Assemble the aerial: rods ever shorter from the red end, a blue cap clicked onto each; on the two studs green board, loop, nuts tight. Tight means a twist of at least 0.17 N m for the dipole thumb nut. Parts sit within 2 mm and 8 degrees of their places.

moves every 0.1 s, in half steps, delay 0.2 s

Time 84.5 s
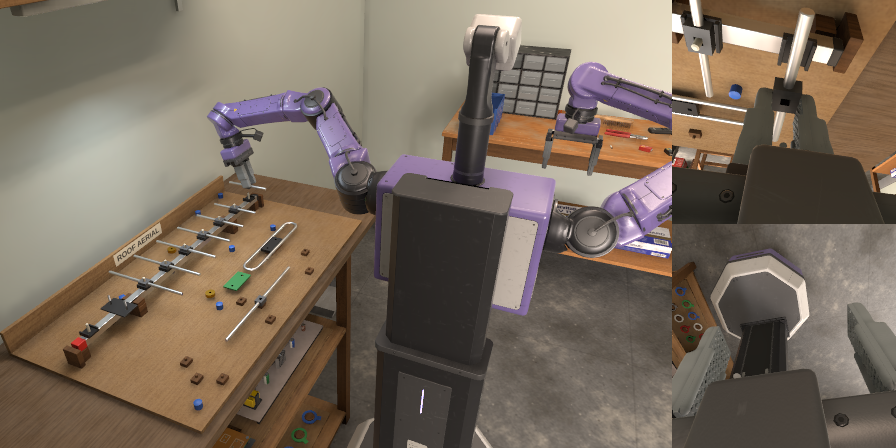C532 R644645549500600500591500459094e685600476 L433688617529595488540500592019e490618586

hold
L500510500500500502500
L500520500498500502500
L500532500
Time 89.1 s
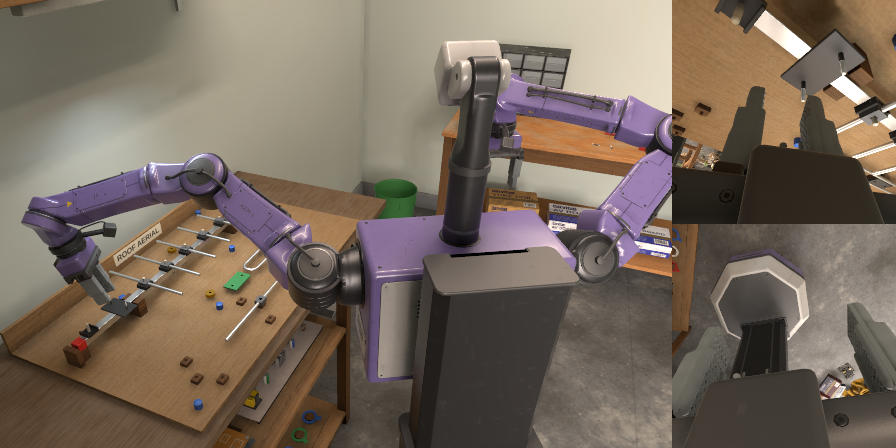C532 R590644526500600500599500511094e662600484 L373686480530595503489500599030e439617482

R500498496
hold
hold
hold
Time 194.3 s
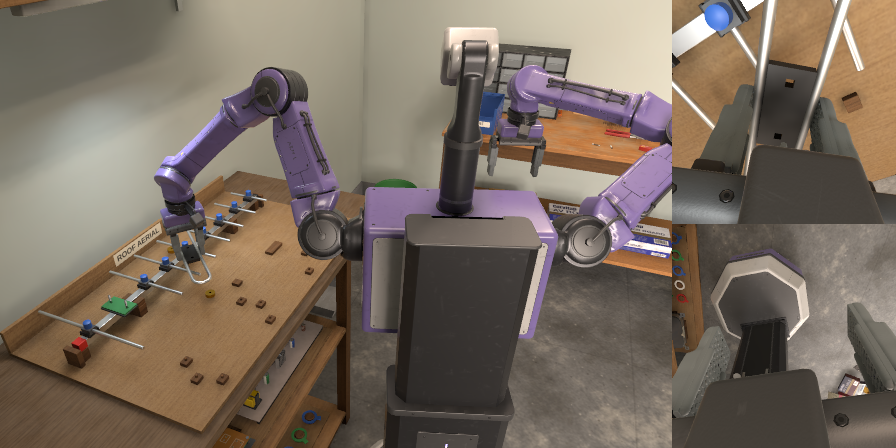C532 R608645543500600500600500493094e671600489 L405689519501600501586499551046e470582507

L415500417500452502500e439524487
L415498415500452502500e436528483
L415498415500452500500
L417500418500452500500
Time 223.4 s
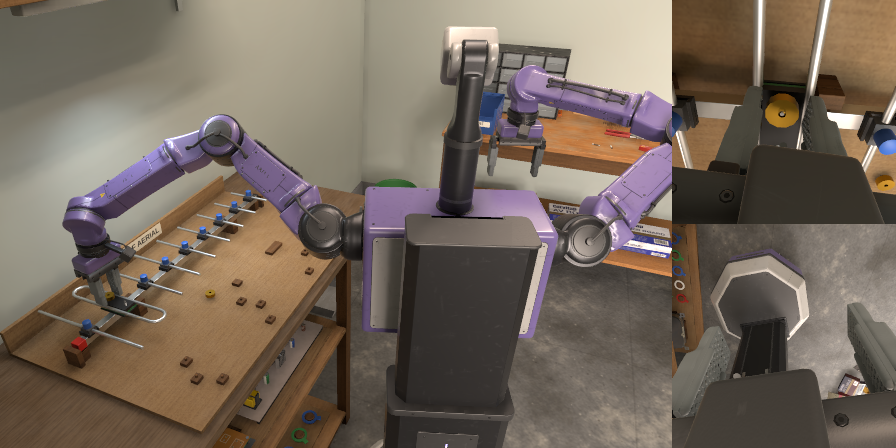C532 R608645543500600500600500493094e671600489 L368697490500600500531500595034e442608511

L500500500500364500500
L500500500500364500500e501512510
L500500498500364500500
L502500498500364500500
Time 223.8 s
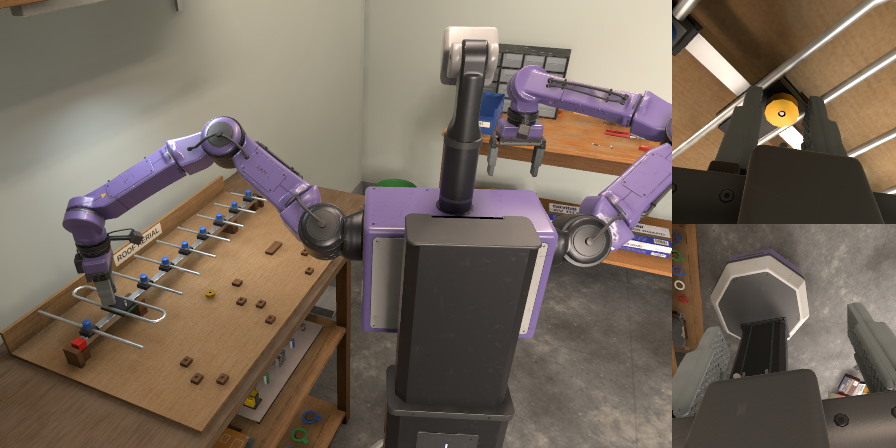C532 R608645543500600500600500493094e671600489 L368697491500600500454500589034e442610513

L500498500500364500500e503510510
L500498500500364500500
L500498500500366502500
L500500500500366500500e503508508
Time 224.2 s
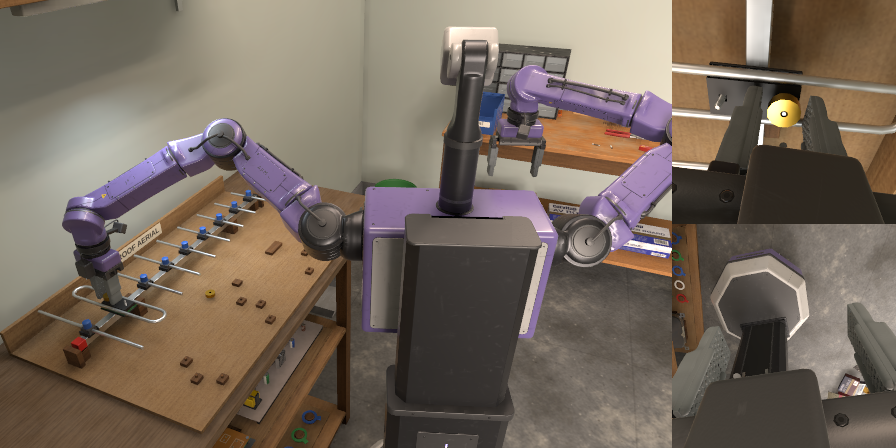C532 R608645543500600500600500493094e671600489 L368697490500600500404501529034e442612515

L500500500500364500500
L500500500500364500500
L500500500500364500500e503508508
L502500500500370500500
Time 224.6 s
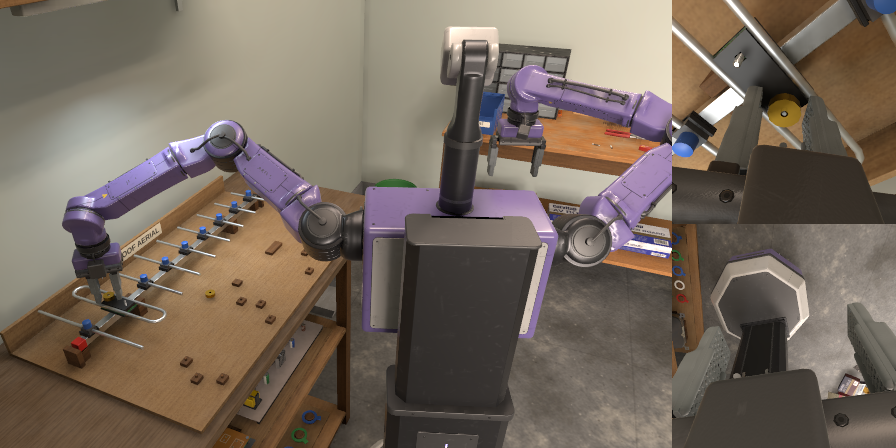C532 R608645543500600500600500493094e671600489 L368697490500600500412500453034e442613516

L502500500500404500500
L500500500500450500484
L500500500500522500500
L500500502500582500500e502498500
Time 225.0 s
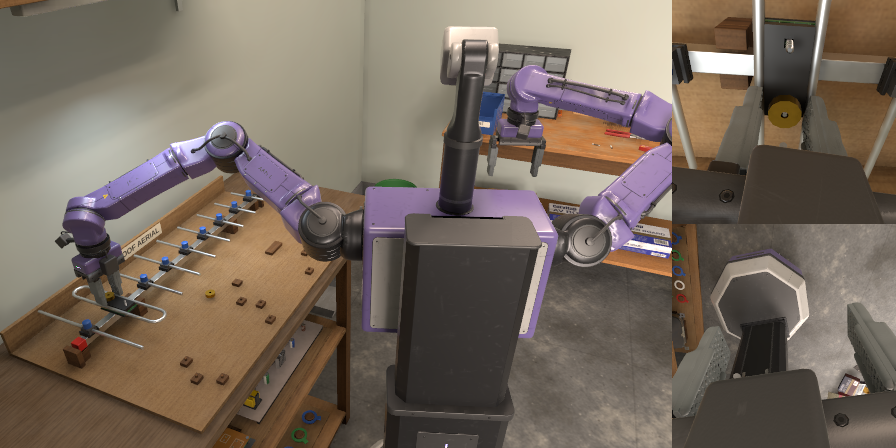C532 R608645543500600500600500493094e671600489 L368697490500600500454500411024e442614517

L500500502500622500500
L500500502500636500500
L500500502500640500500e500494496
L500500502500640500500
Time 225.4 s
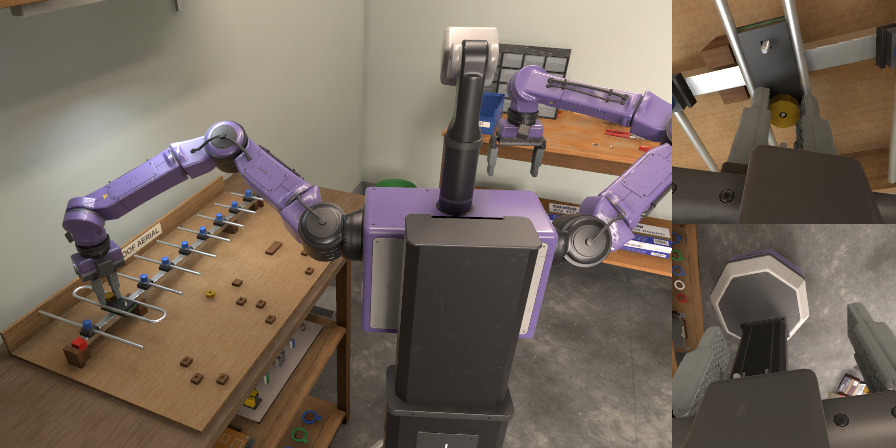C532 R608645543500600500600500493094e671600489 L368697490500600500414500449024e442613516

L500500502502640500500
L500500502502640500500e499492492
L500500502502640500500
L500500502500640500500
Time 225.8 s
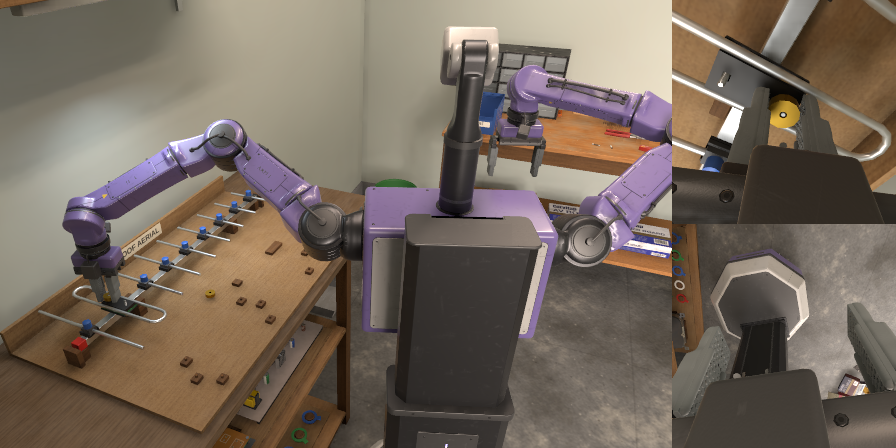C532 R608645543500600500600500493094e671600489 L368697490500600500404500527024e442612515

L500500502500640500500e499490492
L500500502500640500500
L500500502500640500500
L502500502500640500500e499488490
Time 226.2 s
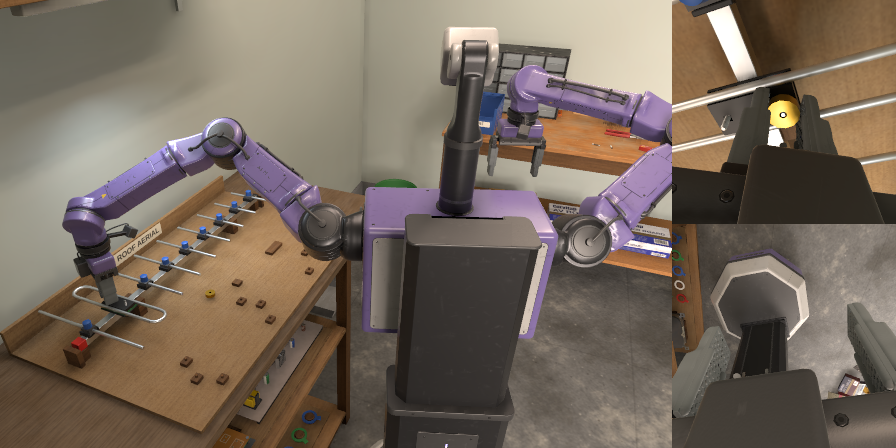C532 R608645543500600500600500493094e671600489 L368697490500600500454500589024e442611513

L502498502500640500500
L502498502500632500500
L502498502500594498500
L502498502500552500500
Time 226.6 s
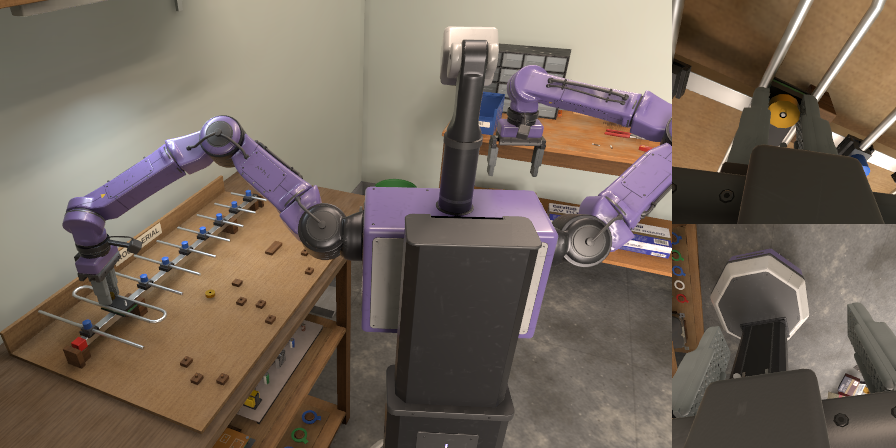C532 R608645543500600500600500493094e671600489 L368697490500600500532500595024e442608511

hold
hold
hold
hold
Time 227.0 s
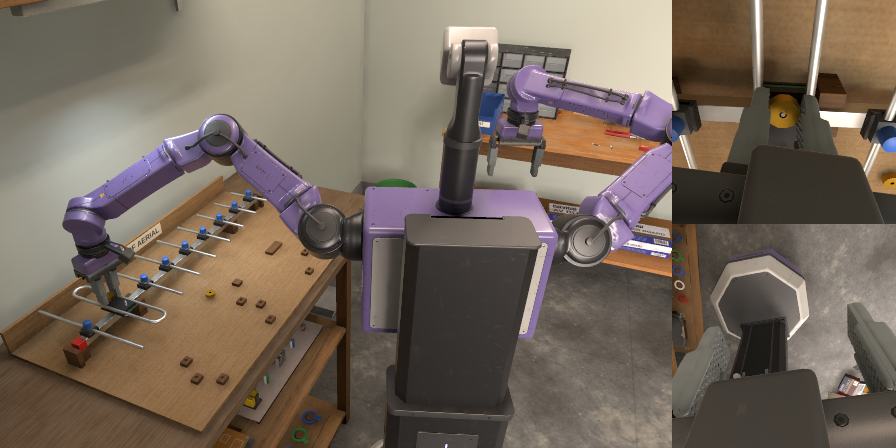C532 R608645543500600500600500493094e671600489 L368697490500600500553500585024e442607510

L500500502500538500500e498502500
L500500502500576500500
L500498502500608500500
L500498502500618500500
L500498500500622500500e499488484
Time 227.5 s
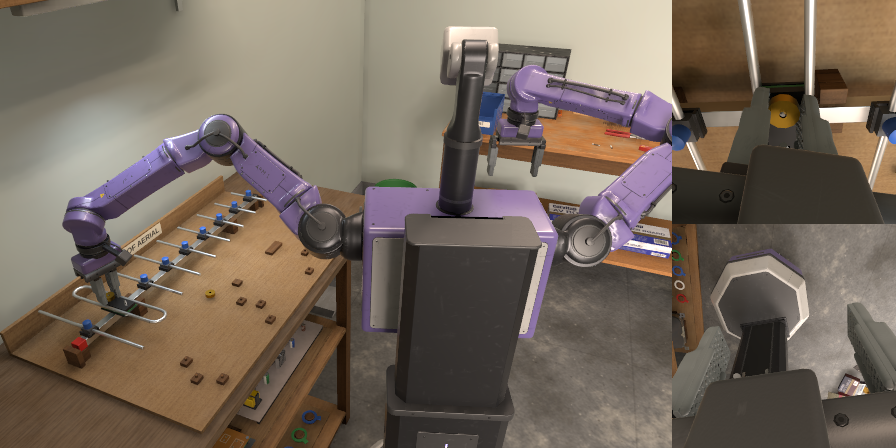C532 R608645543500600500600500493094e671600489 L368697490500600500572500570024e442607510

L502498500500622500500
L502500500500620500500
L500500500500620500500
L500500500500620500500e496488480
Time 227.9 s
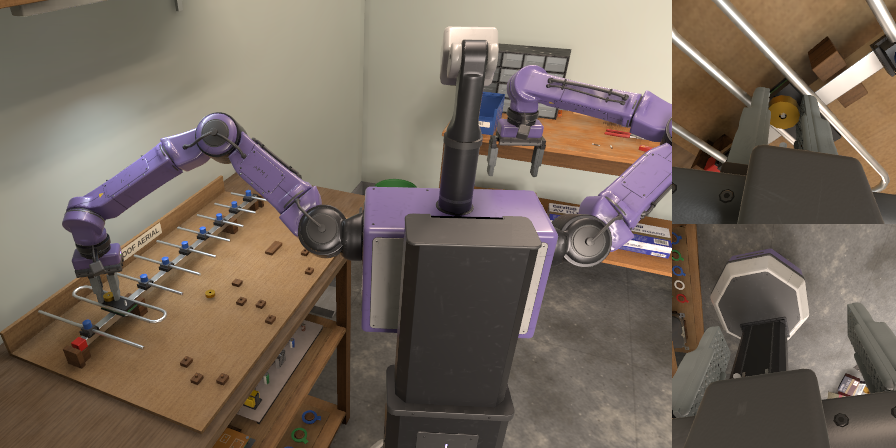C532 R608645543500600500600500493094e671600489 L368697491500600500600500507023e441605507

L500500500500616500500
L500500500500582500500
L500500500500546500500
hold
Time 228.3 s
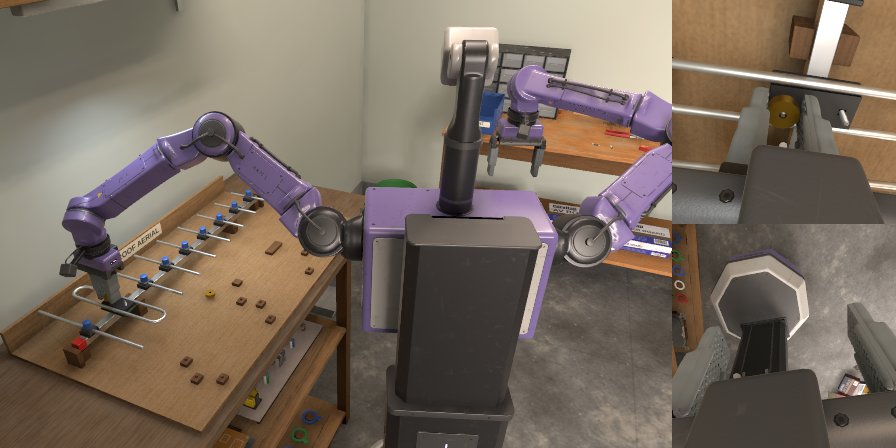C532 R608645543500600500600500493094e671600489 L368697490500600500582500443025e441602503

hold
hold
L500500500500534500500
L500500500500562500500
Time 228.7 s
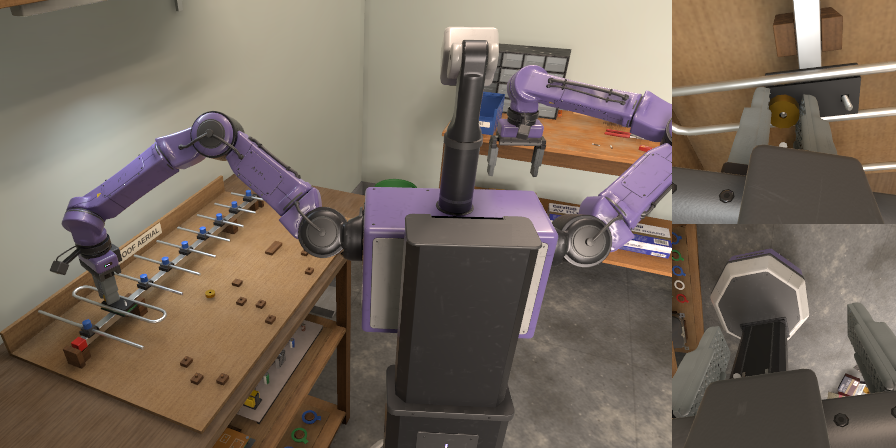C532 R608645543500600500600500493094e671600489 L368697490500600500574500433023e441602503

L500500500500562500500
L500500500500538500500
hold
hold
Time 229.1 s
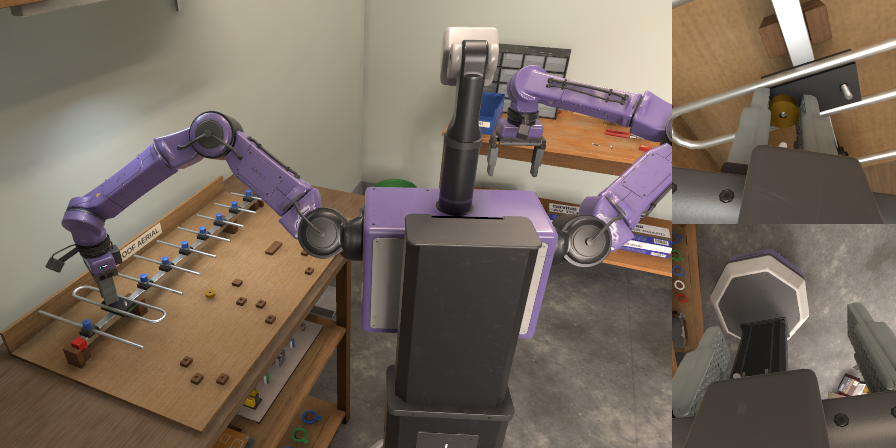C532 R608645543500600500600500493094e671600489 L368697490500600500554500416024e440601500

hold
L500500500500502500512
hold
hold
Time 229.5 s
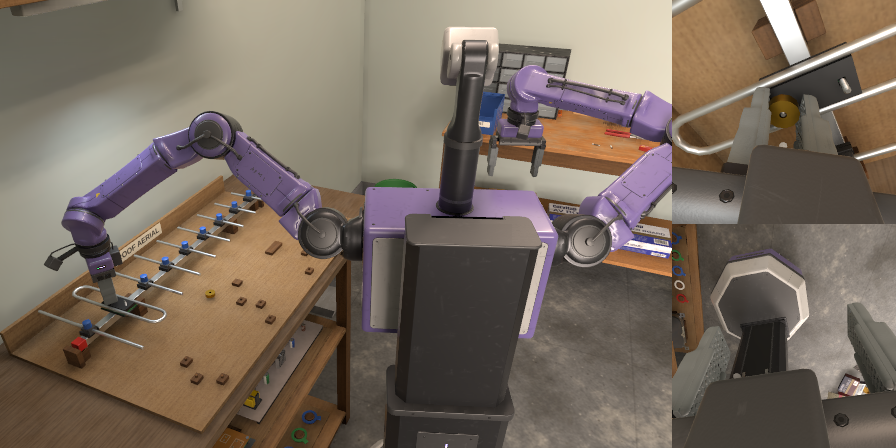C532 R608645543500600500600500493094e671600489 L368697490500600500551500414024e440601500

hold
L500496500
L504486502500496500500e509494509
L510474505500492500500e517486513
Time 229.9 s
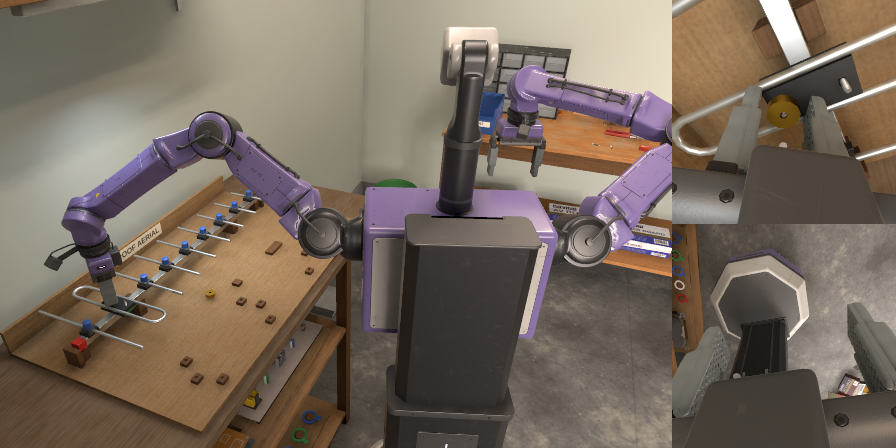C532 R608645543500600500600500493094e671600489 L368697490500600500551500414035e440601500

L527464510500480500500e532476522
L542462519500468500504
L556468522500458500500
L560478525500454500500
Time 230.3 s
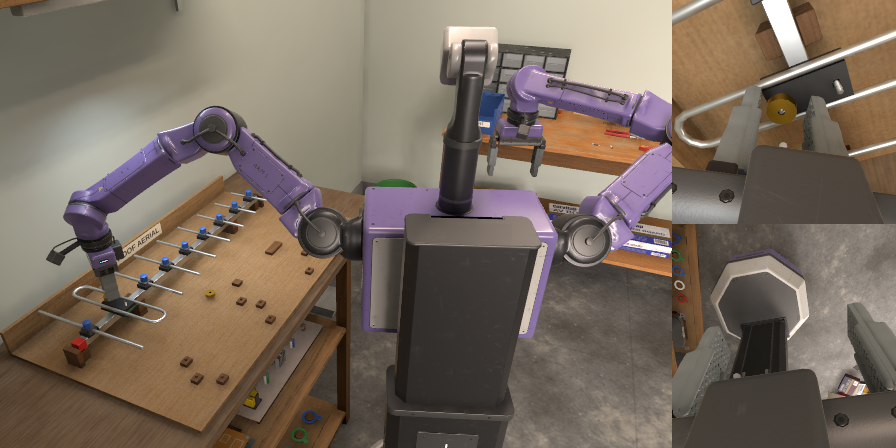C532 R608645543500600500600500493094e671600489 L371692492500600500559500419035e445598503

L560486525500454500500
L560492525500454498500
L560496525500454498500
L560498525500452498500
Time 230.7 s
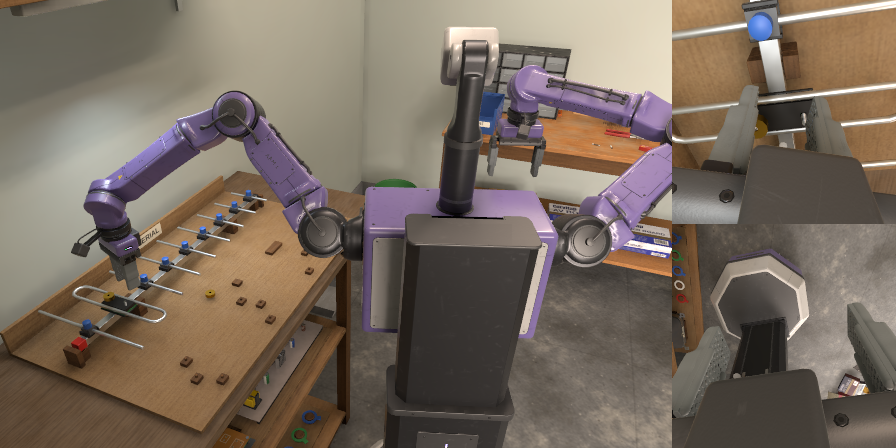C532 R608645543500600500600500493094e671600489 L381689496500600500578500437039e454593509

L560498525500452500500e551490536
L560500525500452500500
L560500525500454500500
L562500525500454498500
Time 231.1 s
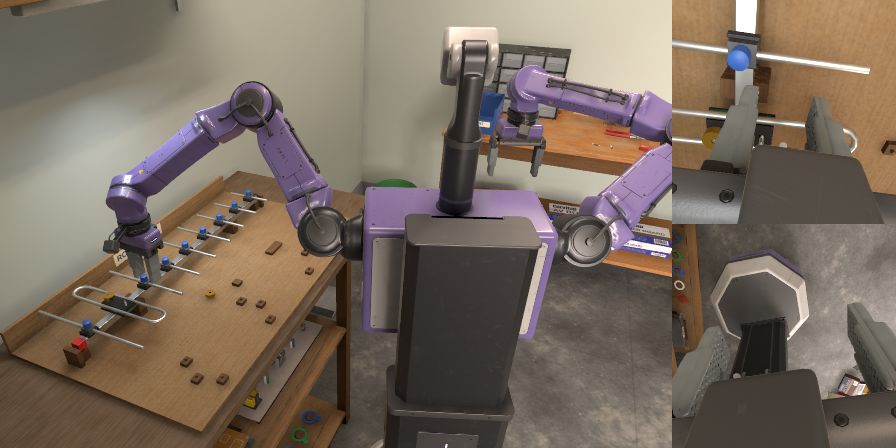C532 R608645543500600500600500493094e671599489 L391689500500600500592500462039e462590514

L560500525500454498500
L560500525500454498500
L560500525500454500500e558498525
L560500525500454500500e560500523
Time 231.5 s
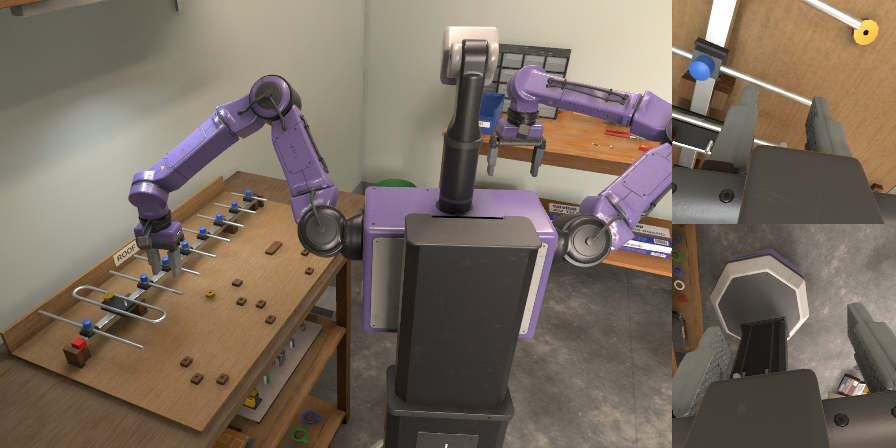C532 R608645543500600500600500493094e671599489 L402689505500600500599500488039e471589518

L560500525500452500500e560502521
L560502525500454498500e558502517
L558502523502456498500e555502514
L552504522502462500500e549502512
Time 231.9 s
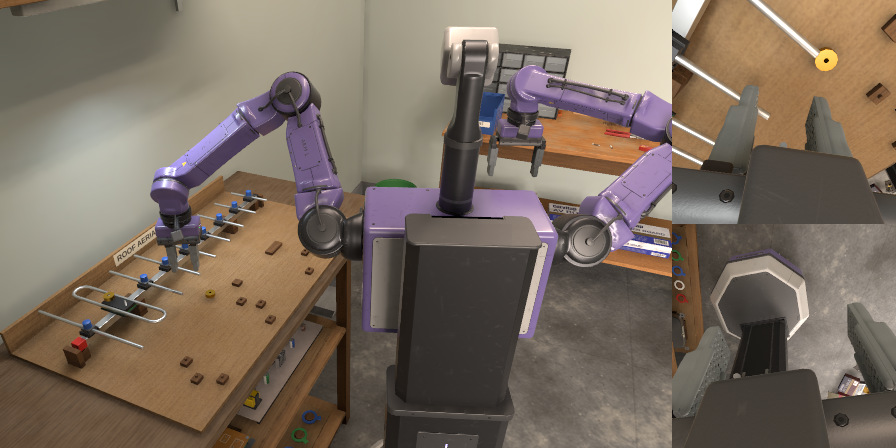C532 R608645543500600500600500493094e671600489 L412689509500600500599500516039e482589522

L539504515500470500500
L527506512500480500500
hold
hold
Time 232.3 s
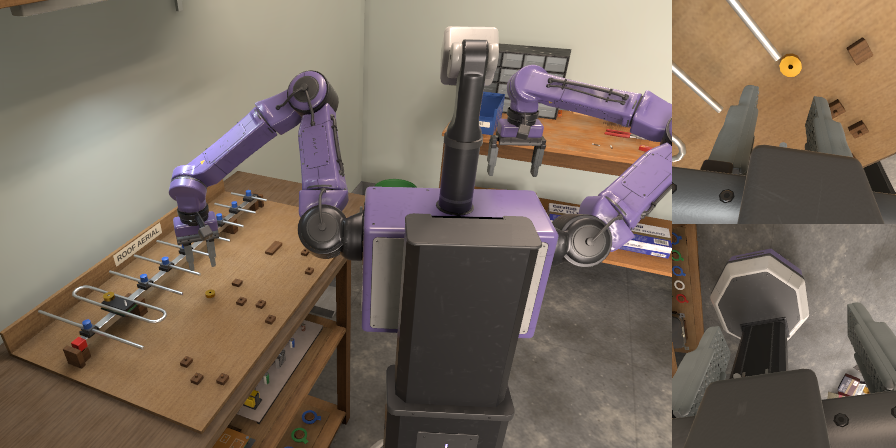C532 R608645543500600500600500493094e671599489 L419689512500600500594501534039e489589524

hold
hold
L500512500
L500526500
L500550500
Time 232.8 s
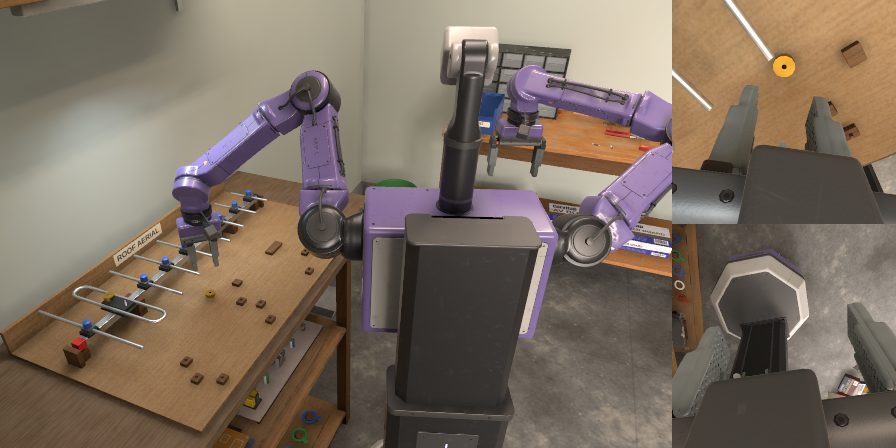C532 R608645543500600500600500493094e671600489 L420690512500600500593500536039e489589524

L500568498500498498500
L502578498e455528518
L502580498e455530518
L502572500e461530515
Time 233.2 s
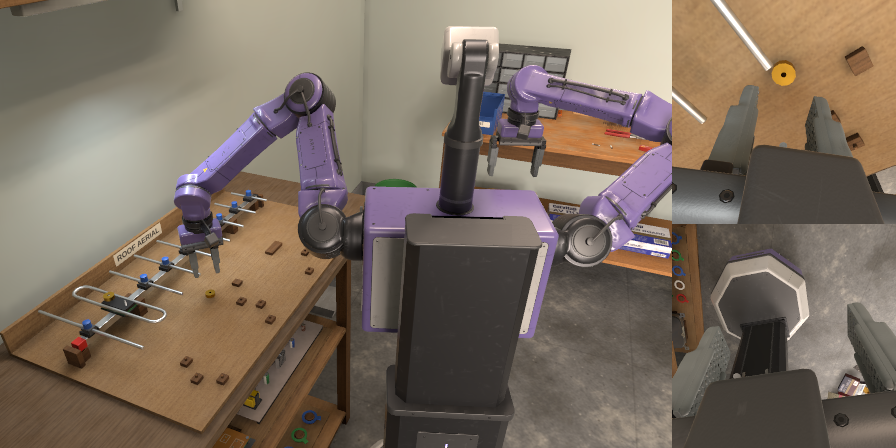C532 R608645543500600500600500493094e671600489 L420698512500600500593500536039e483592526

L500560500
L500542500
L500526498
L500512500
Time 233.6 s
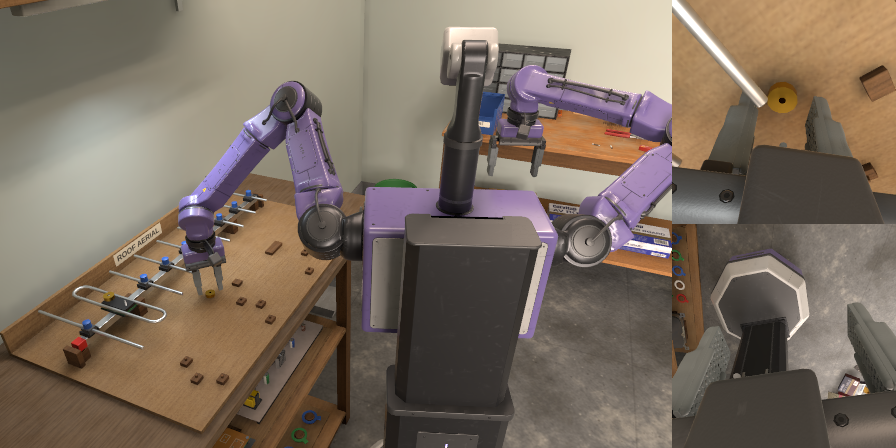C532 R608645543500600500600500493094e671600489 L420710512501600500593499537039e477597528

hold
hold
L500500500
hold
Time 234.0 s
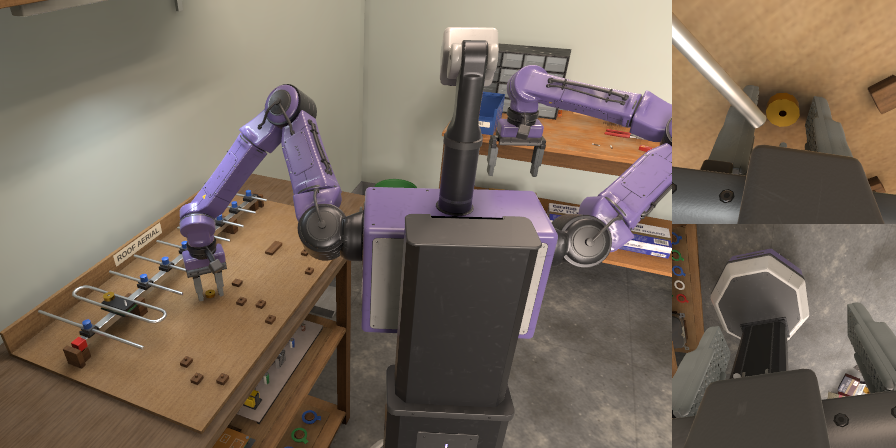C532 R608645543500600500600500493094e671600489 L420713512501600500593499537039e476597528

hold
L500500500500500500461
hold
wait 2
L500494500
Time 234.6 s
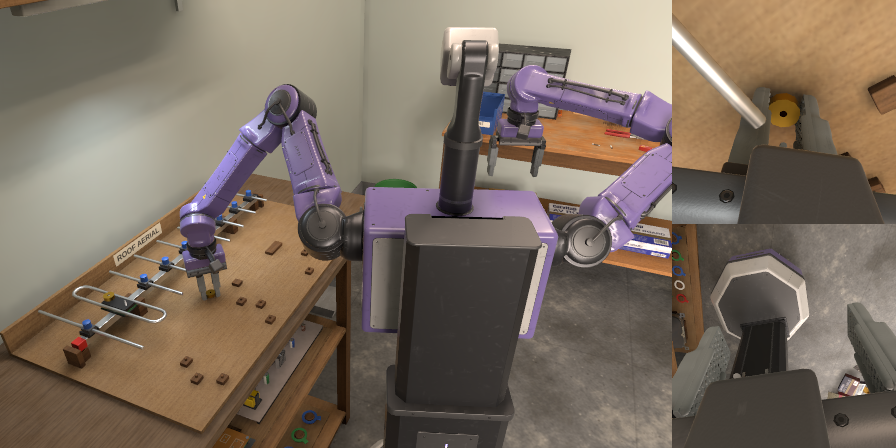C532 R608645543500600500600500493094e671600489 L420713512501600500593499537023e476597528

L500486500
L498464498
L496438496
L487414489500496500500e541472487
L470398480500488500500e533472485
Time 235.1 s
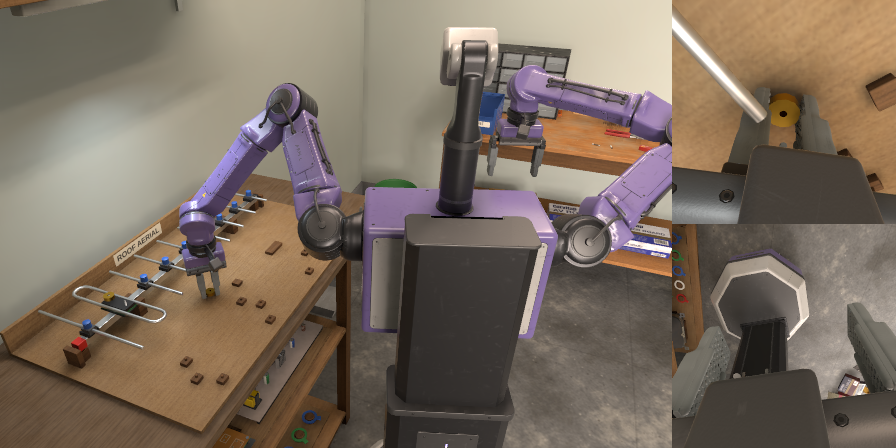C532 R608645543500600500600500493094e671600489 L420709512501600500593499537023e479595527

L449402466500480500500e507480483
L426416454500474500500e470488482
L409442441500468500500
L398466434498464500500
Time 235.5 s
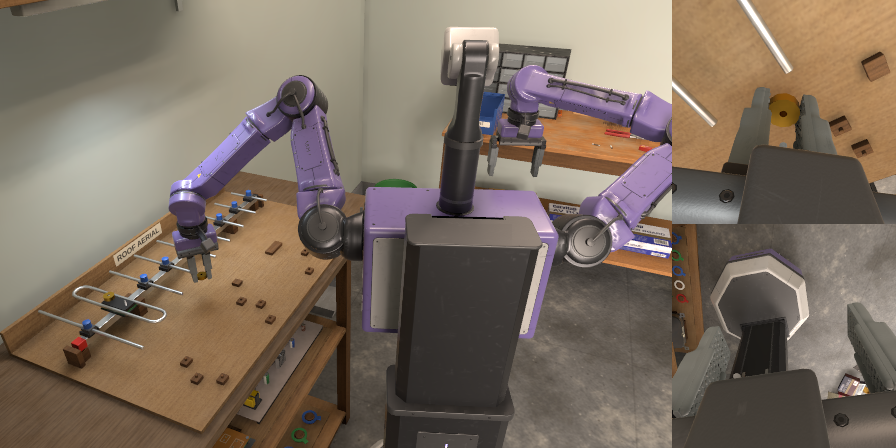C532 R608645543500600500600500493094e671600489 L414693508500600500590500543023e481591524

L394484430498460500500
L392494428498460500500e399528472
L394496430500462502500e403532468
L403498436500464502500
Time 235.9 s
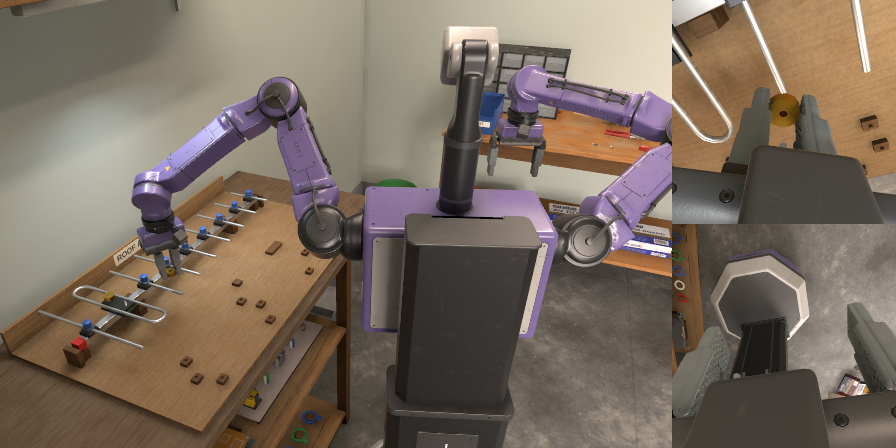C532 R608645543500600500600500493094e671600489 L398687498501600500579499561023e466593520

L420498448500470502500
L443500462500478502500
L464500477500488502500
hold
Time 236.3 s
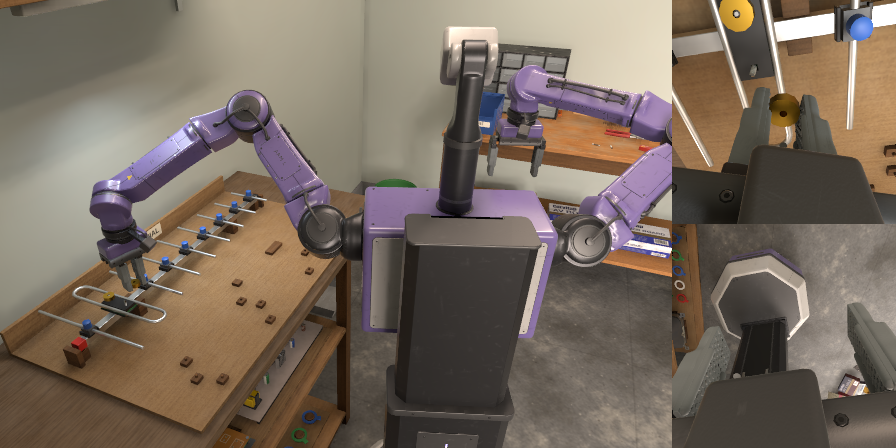C532 R608645543500600500600500493094e671600489 L382687487501600500565499576023e453598514

hold
hold
hold
L500508500
